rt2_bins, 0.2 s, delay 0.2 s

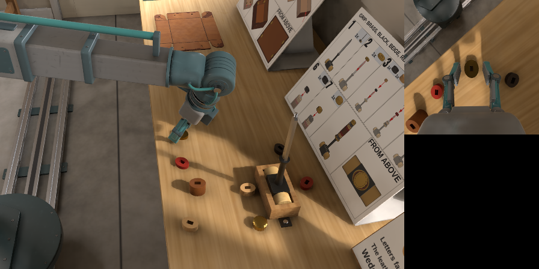R 647 -104 19, -33 26 -91, 61 79 0, 47. Camera 570 -795 703, 13 69 -71, 99 -17 2

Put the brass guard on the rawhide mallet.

0 128 128 128 128 128 128 188
